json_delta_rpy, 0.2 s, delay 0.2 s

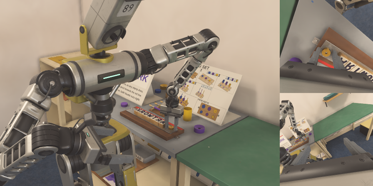R 388 -172 1141, 10 92 -38, 97 -18 -18, 110. L 23 416 845, 0 0 -100, -93 -36 0, 39. Base. Camera 974 -579 1579, -72 59 -37, 64 77 0

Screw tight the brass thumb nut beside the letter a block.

{"left": {"position": {"x": 0.2, "y": -0.5, "z": -0.3}, "rotation": {"roll": 0.0, "pitch": 0.0, "yaw": 5.9}}}
